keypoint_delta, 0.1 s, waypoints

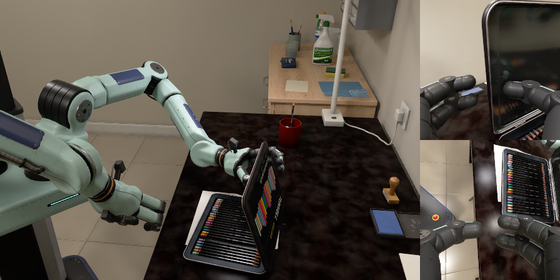R -172 635 753, 32 85 43, 94 -21 -28, 20, tips 0 -22 159, 15 20 160, -15 20 160. L 181 660 993, 77 -12 -63, -62 12 -78, 38, tips 0 31 159, 15 -30 160, -15 -30 160. Camera 785, -1 48 88, 100 2 0

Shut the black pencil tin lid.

R502499500493502501502500499t500500500i500500500m500500500 L505493507476513480496505486t500505501i500495500m500495500
